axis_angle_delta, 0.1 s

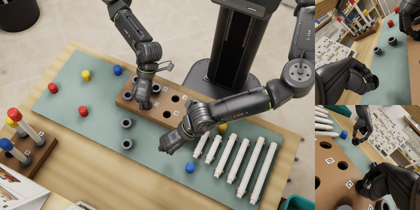R 524 -161 78, 0 0 -100, 98 18 0, 16, tips 13 24 104, 20 53 106, 5 52 105, -9 35 47, -18 35 42. L 639 -13 87, 1 0 -100, -74 68 0, 11, tips 13 -26 104, 20 -49 105, 6 -50 105, -8 -34 50, -18 -33 45. Base. Camera 996 155 1155, -40 -23 -89, -45 89 -3

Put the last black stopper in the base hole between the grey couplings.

right position: 1.0 -0.3 2.1; rotation: 0.08 0.10 0.99 0.5; gripper: 2.8; thumb: 0.0 -0.5 0.0; index: 0.0 0.7 0.0; middle: 0.0 0.7 0.0; ring: 0.0 -0.1 0.3; little: 0.0 -0.1 0.3
left position: -5.7 -2.0 2.3; rotation: -0.08 0.27 -0.96 2.6; gripper: 0.0; thumb: 0.2 -1.7 -0.6; index: -0.2 0.9 -0.4; middle: -0.1 0.8 -0.4; ring: 0.0 -0.1 -0.2; little: 0.0 -0.1 -0.1
base: 0.0 0.0 0.0
